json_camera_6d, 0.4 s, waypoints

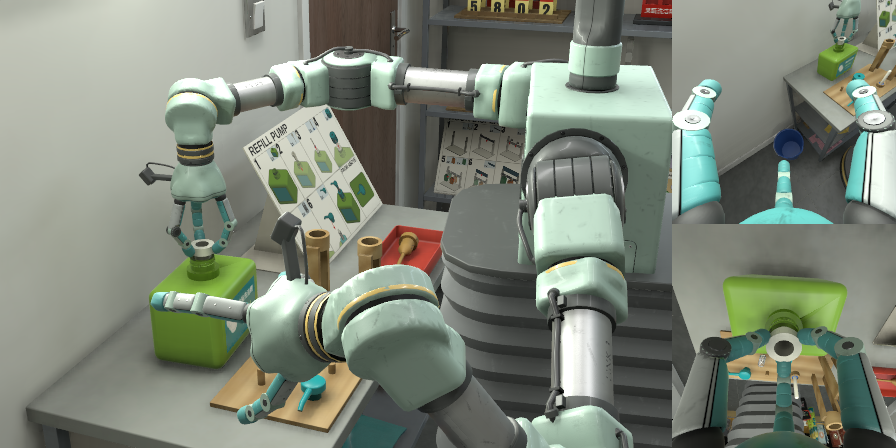R -226 34 1502, 1 92 39, 70 -29 66, 35, tips 0 -26 146, 23 13 146, -21 12 146. L -99 106 874, -60 12 79, 60 -58 54, 142, tips 0 82 147, 71 -41 147, -71 -41 147. Base. Camera 813, -1 -92 -40
{"right": {"position": [-0.226, 0.034, 1.502], "rotation": [-0.716, -0.268, 0.645, 0.698, -0.288, 0.655], "gripper": 0.035, "thumb": [0.000, -0.026, 0.146], "index": [0.023, 0.013, 0.146], "middle": [-0.021, 0.012, 0.146]}, "left": {"position": [-0.099, 0.106, 0.874], "rotation": [-0.530, -0.802, -0.275, 0.603, -0.585, 0.543], "gripper": 0.142, "thumb": [0.000, 0.082, 0.147], "index": [0.071, -0.041, 0.147], "middle": [-0.071, -0.041, 0.147]}, "base": [0.000, 0.000, 0.000]}

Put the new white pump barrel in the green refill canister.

{"right": {"position": [-0.226, 0.042, 1.506], "rotation": [-0.716, -0.268, 0.645, 0.698, -0.288, 0.655], "gripper": 0.033, "thumb": [0.000, -0.027, 0.146], "index": [0.024, 0.012, 0.146], "middle": [-0.022, 0.013, 0.146]}, "left": {"position": [-0.098, 0.106, 0.874], "rotation": [-0.529, -0.803, -0.274, 0.603, -0.584, 0.543], "gripper": 0.142, "thumb": [0.000, 0.082, 0.147], "index": [0.071, -0.041, 0.147], "middle": [-0.071, -0.041, 0.147]}, "base": [0.000, 0.000, 0.000]}
